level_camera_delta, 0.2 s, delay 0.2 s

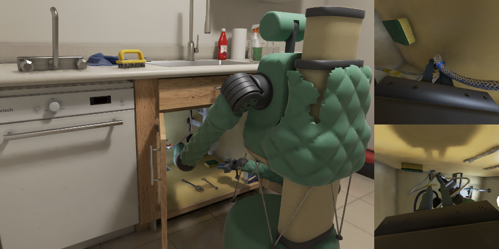R 236 812 1759, -62 38 68, -63 27 -73, 20. L 43 872 1950, 42 76 50, -85 52 -8, 15. Base. Camera 906, 0 28 96, 100 -1 0

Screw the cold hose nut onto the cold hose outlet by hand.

R500500500 L499502499492498572510 B500500500
